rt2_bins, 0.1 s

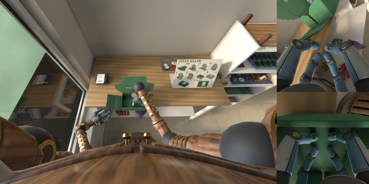R 500 -10 871, 0 0 -100, -71 70 0, 43, tips 0 -31 179, 31 -1 179, 0 31 179, -31 -1 179. L 424 274 840, 65 -71 -27, -74 -67 -3, 20, tips 0 20 179, 28 0 178, 0 -20 179, -15 0 179. Base. Head -1 62. Camera 95 1 1835, 47 -1 -88, -2 -100 0

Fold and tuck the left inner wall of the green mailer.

0 128 128 128 128 128 128 194 128 128 128 128 128 128 128 128 128 127 129 128 128 126 135 135 123 118 229 128 128 128 129 128 129 128 128 128 128 128 128 128 128 128 128 128
